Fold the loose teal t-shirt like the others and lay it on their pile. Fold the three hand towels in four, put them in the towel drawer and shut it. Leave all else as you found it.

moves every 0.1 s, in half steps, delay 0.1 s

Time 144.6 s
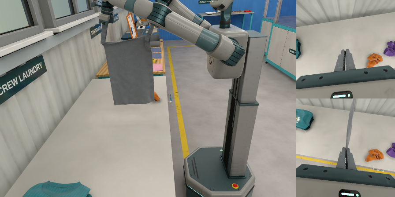C526 R492562575456589492500509600004e529509664 L425562577470595508506494600006e512522525

hold
hold
hold
hold
hold
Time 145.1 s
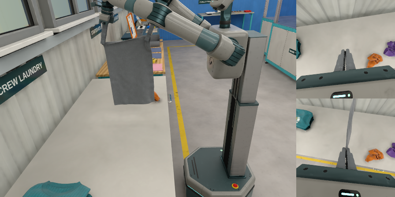C526 R492562575456589492500509600004e529509664 L425562577470595508506494600006e512522525

hold
hold
hold
hold
hold
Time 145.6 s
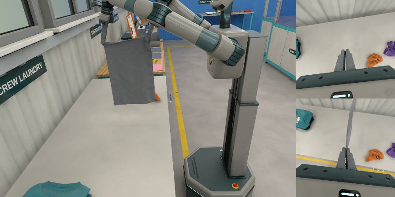C526 R492562575456589492500509600004e529509664 L425562577470595508506494600006e512522525

hold
R506506500e498508498 L500506498e497514508
R506522500e498524498 L500520498e497528508
R506540500e498542498 L500540498e496546506
R506556500500500500500e496558500 L500556500e494560504
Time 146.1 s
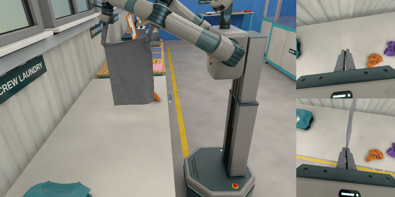C526 R492565575456589492500509600004e529511664 L425565577470595508506494600006e512525524

R504562500e494564500 L498564500e494566502
R504562502e494564500 L500562500e494566502
R506550502e498558500 L500550498e497560508
R506530502e500544500 L500532498e499546512
hold
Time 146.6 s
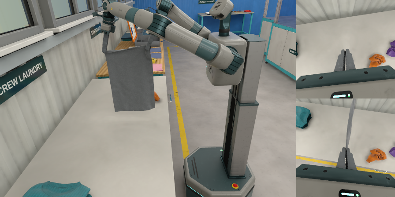C526 R491577575456589492500509600004e529522664 L425577577470595508506494600006e512536524

hold
hold
hold
L500500500
hold
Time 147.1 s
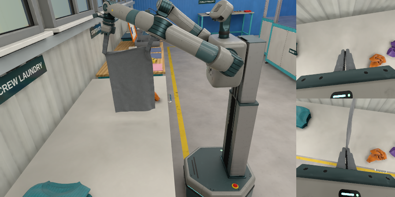C526 R491577575456589492500509600004e529523664 L425577577470595508506494600006e512537525

hold
hold
hold
hold
R503504492 L501504492
R503510484 L501512484
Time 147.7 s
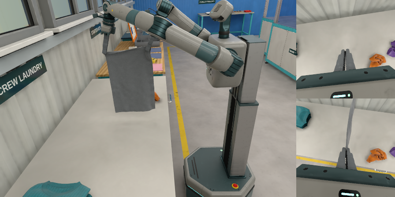C526 R491577575456589492500509600004e529523664 L425577577470595508506494600006e512537524

R500518474 L500518476
R498522468 L500522468
R497526466 L501526466500500504500
R497528464 L501528462
R499530462 L501532460
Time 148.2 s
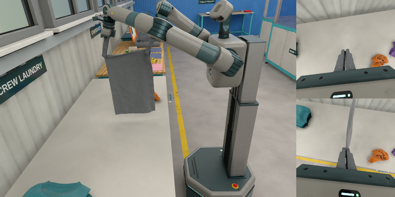C526 R490582569456590492500508600004e526525658 L424582571469595508506494600006e512538516

R499534458 L501534458500500502500
R497538454 L501538456500500502500
R496542452 L501540454
R498542452 L500542452500500502500
R498542452500500500500 L498542452e501520456
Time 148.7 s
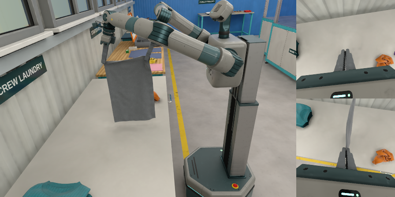C526 R489590560456590492500508600004e523528649 L424590562468594508506494600006e512542505

R499542456 L499542454500500502500
R499540458 L499540456500500504500
R501538462e489518459 L499538460
R501536464 L499534464
R502532468 L500530468
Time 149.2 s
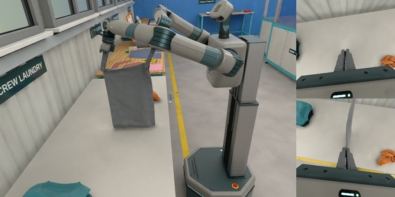C526 R488598551456590493500508600004e521532640 L423598552466594508506494600006e513545495

R502528472 L500528472
R502526476 L498526476
R503522480 L498524478
R503516486 L499516486500500502500
hold
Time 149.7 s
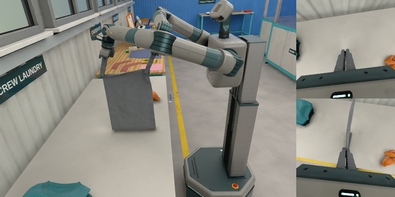C526 R488604545456590493500508600004e519535635 L422604547466594508506494600006e513548491

hold
hold
hold
hold
hold
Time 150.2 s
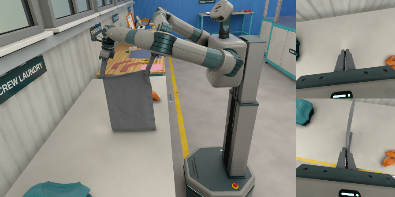C526 R488604545456590492500508600004e519535634 L422604547466594508506494600006e514549490

hold
hold
hold
hold
hold
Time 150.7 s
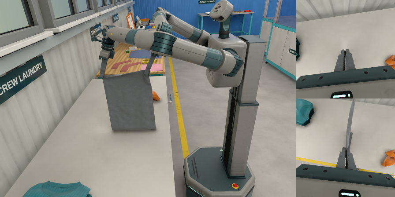C526 R488604545456590492500508600004e519535634 L422604547466594508506494600006e514549490

hold
hold
hold
hold
hold
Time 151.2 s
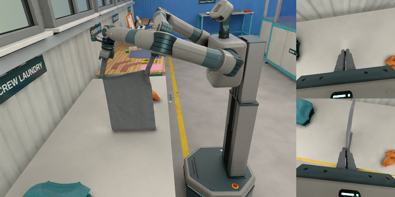C526 R488604545456590492500508600004e519535634 L422604547466594508506494600006e514549490

hold
hold
hold
hold
R504496506 L502496504 B500501500
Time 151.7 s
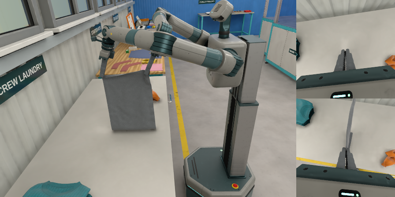C526 R488604545456590492500508600004e519535634 L422604547466594508506494600006e514549490

R505496508 L502496506 B500502500
R505498510 L505498510 B500503500
R505498512 L505498512 B501504500
R505498514 L505498516 B501506500
R505498518 L503498518 B501507500
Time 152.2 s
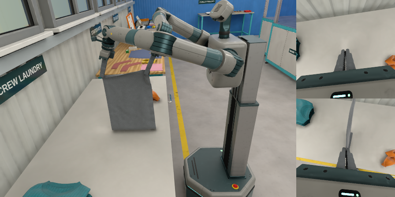C526 R488604545456590492500508600004e519535634 L422604546466594508506494600006e513548489

R507498520 L505498520 B501508500
R508498523 L506496524 B501508500
R508496527 L506496528 B501509500
R508496529 L506498532 B501510500
R508498531 L506498534e494496527 B502512500
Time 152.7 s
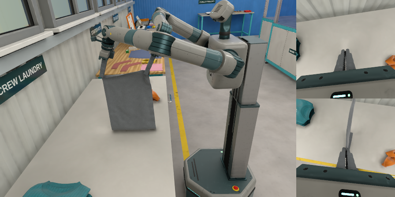C526 R488604544456590492500509600004e518535634 L422604546466594508506494600006e511548487

R508498533 L508498533 B502513500
R509498535 L506498534 B502513500
R511498537e503496534 L509498535 B501514500
R511496539 L509498539 B502515500
R511498541 L511496541 B502515500
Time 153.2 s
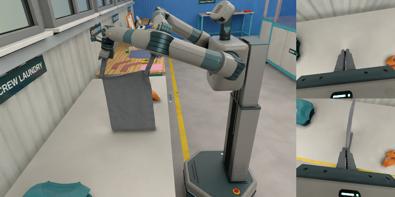C526 R488604544456589492500508600004e517534633 L422604546466594508506494600006e510547484

R509498541 L509498541 B502515500
R509500543 L507500544 B502516500
R511498545 L509498545 B502517500
R511498545 L509498543 B502517501
R511498545 L511498545 B502517500
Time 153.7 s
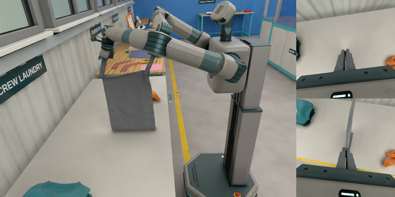C526 R488604544456590492499509600004e516533633 L422604546466594508506494600006e507546481

R511496545 L509496545e491496539 B502517500
R510498547 L510498547 B502518500
R512498547 L510496547 B502518500
R512498547 L509498545 B503517500
R511498545 L509498545 B503517500
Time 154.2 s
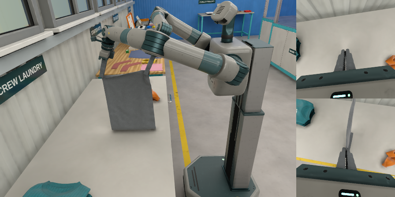C526 R488604544456590492499509600004e516533633 L422604545466594508506494600006e504545478

R510498547 L510498547 B502517500
R511498545e511502543 L509498545 B502517500
R511498543 L511496543 B502516501
R511496541 L511496541 B502516500
R509498541 L509498541 B502516500
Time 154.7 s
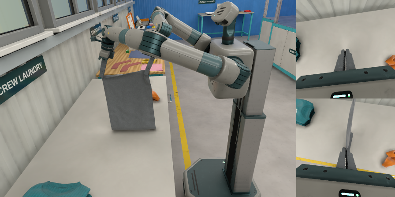C526 R488604544456590492499509600004e517533633 L422604545466594508506494600006e502545476

R511498539 L509500541e495500540 B502515500
R509498537 L507500538 B502514500
R509498535 L509498537 B502513500
R509498535 L508496533 B501513500
R508498531 L508498531 B501512500
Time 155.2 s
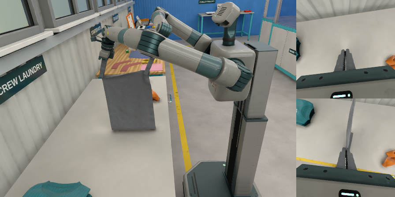C526 R488604544456590492499509600004e517534633 L422604546466594508506494600006e500545475

R510498529 L508498527 B501511500
R508498525 L506498526 B502510500
R506498526 L506498526 B501509500
R506498522 L506498524 B501508500
R507498520 L505498520 B501507500
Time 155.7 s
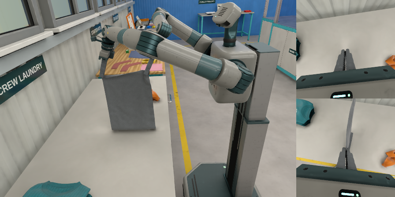C526 R488604544456590492499509600004e518535633 L422604546466594508506494600006e499545474

R507496516 L505496516 B501506500
R505498514 L505498512 B500505500
R505498510 L505498510 B500504500
R507498508
L502498504
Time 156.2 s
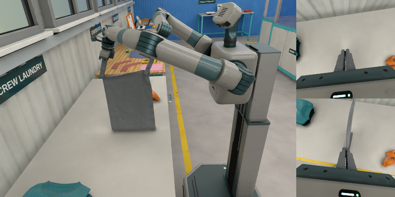C526 R488604544456590492499508600004e519536634 L422604546466594508506494600006e499545474

hold
L502498502
hold
hold
hold
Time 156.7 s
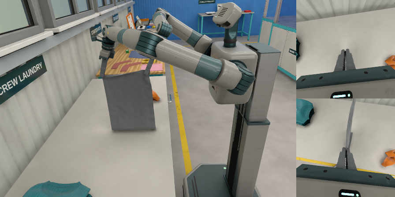C526 R488604545456590492499508600004e519536634 L422604547466594508506494600006e499545475

hold
hold
hold
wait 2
R503508486 L503508486
R502518474 L502518476
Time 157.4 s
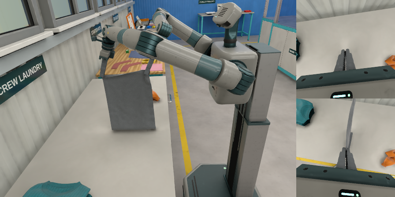C526 R488604545456590492499508600004e519536634 L422604547466594508506494600006e499545474

R501526464 L503526464500500500500
R501530458502502500500 L501530458
R501532456 L503532454
R501534454 L503534456
R502536452 L503538454
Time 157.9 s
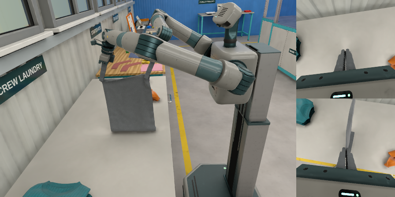C526 R488610538456590493500507600004e514537625 L422610540466594508506494600006e498548466

R502540448 L502540452
R502542446502500502500 L502542446e497520454
R502546442 L502544444e499518454
R500548440 L502548442
R501550438 L502550440
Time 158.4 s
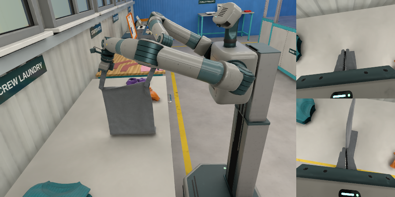C526 R487619527456590495500506600004e508541611 L422619529466594508506494600006e498551456

R501552438500502500500e474528426 L502552440
R502554440502502500500 L501554438500500498500
R502554440 L502554440
R502554440 L502552440498500500500
R502552442 L502554442
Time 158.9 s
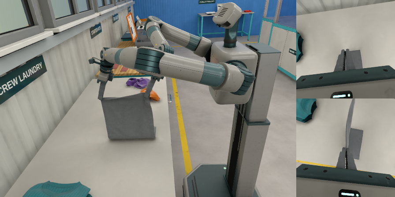C526 R487630515456590496501505600004e503546596 L422630517466594508506494600006e498556445

R500552444 L500550444496500500500e501526466
R502548448 L500550448e502524470
R500546452 L500546450
R503544454 L501544456498498500500
R501542456 L503542458
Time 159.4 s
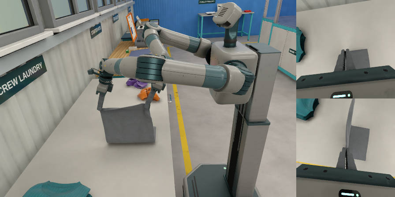C526 R486640503456590496501505600004e501553584 L421640506466594506506495600006e499561437

R503540460 L501538462
R501538464 L501536464498500500500
R501536466 L501536464498500500500
R502532470e498524468 L502532468
R502520478 L502522478
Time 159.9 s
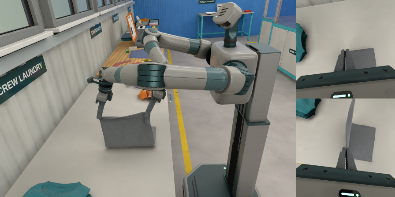C526 R486649495456590496501505600004e500560575 L421649498466594505505496600006e500565432

hold
R504502498
hold
L502498502
hold
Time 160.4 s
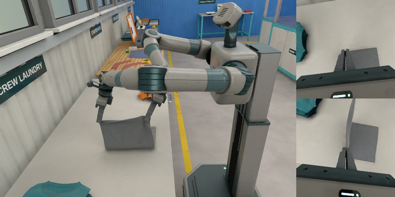C526 R486651493456590496501505600004e500560573 L421651495466594505505496600006e500566431

hold
hold
R502498502 L500498502
hold
hold
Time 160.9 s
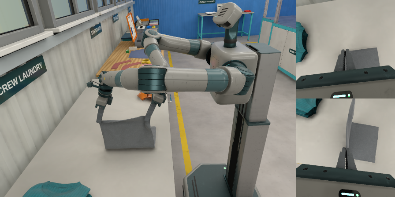C526 R486651493456590496501505600004e500560573 L421651495466594505505496600006e500567431

R502498504
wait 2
R503502516498498500500 L503502518496498502500
R504508530496498500500 L504508532494498500500e483500541
R505514542494498500500 L506514548490498501500e478500558
R506516548492498501500 L504516552490496501500e477500564
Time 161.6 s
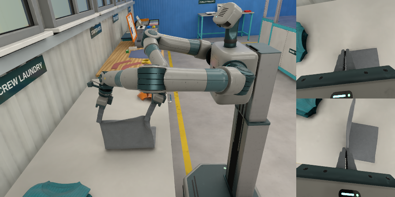C526 R486652495456590494500506600004e499561577 L421652498466594503504498600006e498566435

R506518550492498501500 L504516554490496503500
R506520550494496500500 L504518554490496503500
R506522552494496498500 L506522556490496501500
R506524556492496499500 L506524558488496501500
R506528560492496499500 L507526562488496501500
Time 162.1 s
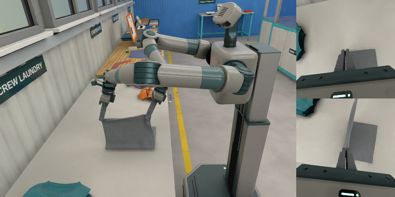C526 R487656505456589489498511599004e497564590 L422656508466594496502505600006e494567449

R507530564490496501500e496528581 L505530566488496503500
R507534566490496501500e498530582 L507534568488496501500e483522594
R507538566490496501500e500534586 L507538570488496501500
R507542568490494501500 L507538570488496501500
R507544568488494501500 L505542570488496503500
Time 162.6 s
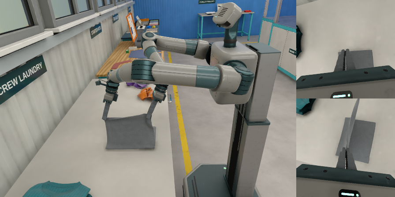C526 R488663518456588482495518598004e496570606 L422663521466593487499514599006e491571467

R507548566488494499500 L505546568488496503500
R507548564488494499500 L505550566488496503500
R506552560490496501500e517558589 L507550562488496501500
R508552556490496501500e520556583 L506552558488496501500
R506554552490496501500e524558578 L506554552490496501500
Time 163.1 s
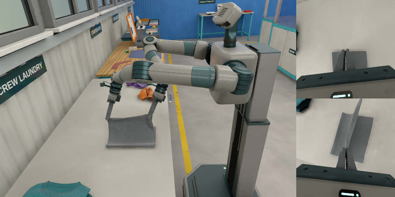C526 R488673531457586473491525596004e499582625 L423673535466591478496522597006e490580485

R508554548490496501500e526560580 L506554550490496503500
R505556544490496501500e525556570 L505554544490496503500
R505554538492496501500 L505552542492498503500
R504554532492496501500 L504552534492498503500e517578563
R504552526492496501500 L504552528494498502500
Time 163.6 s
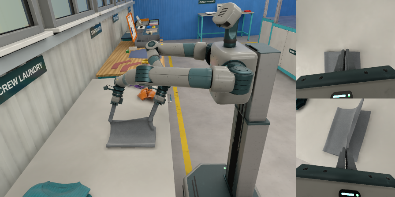C526 R489685540457584467488532594004e504593638 L424685545466589471493529596006e493592501

R503550520494496500500 L504550522494498500500
R503548516494496500500 L503548518494498502500e522576549
R503546512 L503548516494498502500
R503546512496498500500 L505544512
R504532506 L502532506
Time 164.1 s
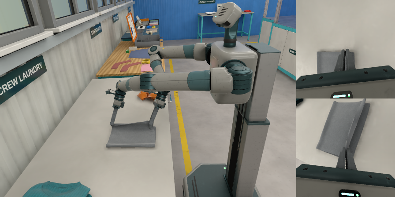C526 R489695544458583462486535593004e508603645 L424695550466588466491533594006e496606510

R504518502 L502516502498500500500
hold
hold
hold
hold
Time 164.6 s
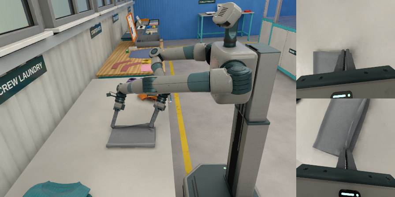C526 R489698545458582461486536592004e509605646 L424698550466587465491534594006e498608512

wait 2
R502498496 L504496496
hold
L502498494
L502498496
R502498498
hold
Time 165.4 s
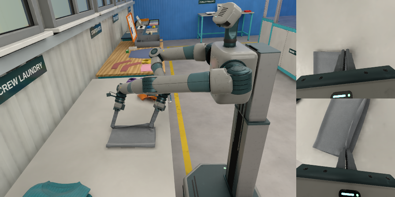C526 R489698545458582461486536592004e509605645 L424698550466587465491534594006e498608512

hold
R507500512500500500517 L503502508500500500515
R512502525500500500528e516500527 L503504518500500500526
R513498539e523492540 L505500536
R509490545500498500504e525478546 L505488544500500500505
R505478544504496500500e517456537 L507474538502506498500
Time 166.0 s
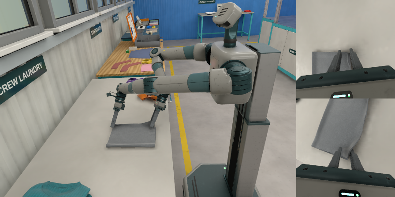C526 R491699549458582461486536592036e512604650 L424699554467588465491534594037e501611519

R503468540508492499500e510440523 L506464522504512496500
R499456534516486497500e503424514 L504452500505522492500
R494444531522482496505 L505444484507530487504
R490434529526478496500e502412506 L508432473507534483500
R486426527528476496500e500404494 L510424467507538481500
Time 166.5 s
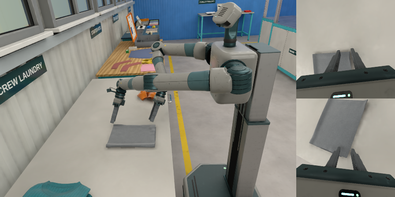C526 R490691557462586465479529593041e513590654 L424691557467590471505532595041e496602510

R482422525528476496500e501402490 L511418463509538481500
R478422522530474494504e496402476 L513420457509540479504
R475432514530472494500e494410468 L515432453509542479500
R473444508530468494500e491428465 L514444449507544479500
R468458504526464496500e492452471 L514460447505546482500
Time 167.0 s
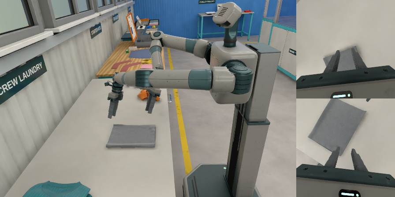C526 R486677562471593476462511592045e513572650 L426677549473595484534525591045e490589489

R464468501522458494500e492460473 L514468447501548486500
R458474501520454495500 L516474445499550488500
R452476500520452495500 L518476445499550488500
R446478500518452497500 L520480440499550488500e501484426
R442480500518454497500 L520482438499548488500
